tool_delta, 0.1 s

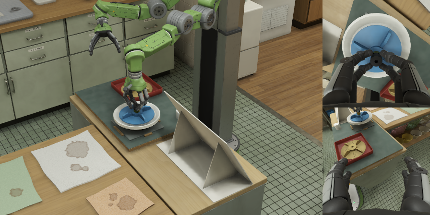R -299 1198 2351, 11 59 -80, -99 5 -10, 126, tips 18 -74 147, 18 74 147, -18 74 147, -18 -74 147. L -116 1225 1870, 0 100 0, -87 0 49, 16, tips 19 16 146, 18 -16 146, -18 -16 146, -18 15 147. Base. Camera 1353, 0 55 83, 100 0 0

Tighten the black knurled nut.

R500500500500500500500 L499500501500500452492t500496500i500504500m500504500r500496500 B500500500
